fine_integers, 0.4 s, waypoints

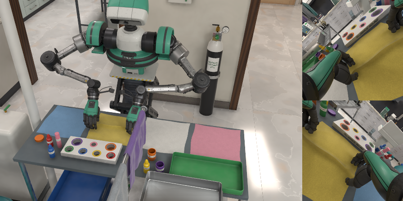R 420 -113 15, 2 4 -100, 100 9 2, 51, tips 15 12 124, 21 78 125, 4 79 125, -12 79 122, -28 80 109. L 424 89 15, 3 -3 -100, -100 9 -4, 28, tips 16 -28 123, 21 -69 125, 4 -72 125, -12 -66 122, -28 -68 109. Base. Camera 1620 430 1115, -79 -15 -59, -20 98 1
41978,-11294,1514,-21138,-23076,-593,5147,1464,1195,12388,2080,7833,12529,420,7851,12514,-1225,7869,12166,-2782,8038,10921,42358,8856,1468,-21144,23184,-705,2808,1575,-2752,12322,2077,-6942,12524,448,-7177,12532,-1215,-6584,12158,-2782,-6767,10947,0,0,0

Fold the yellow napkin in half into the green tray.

42110,-11308,1675,-21154,-23098,-679,5534,1535,1013,12444,2080,8034,12529,421,8011,12514,-1221,7890,12169,-2782,8238,10921,42317,8834,1436,-21240,23179,-589,2990,1468,-2507,12430,2077,-6913,12516,447,-6969,12531,-1214,-6782,12157,-2782,-6960,10947,1,-9,8
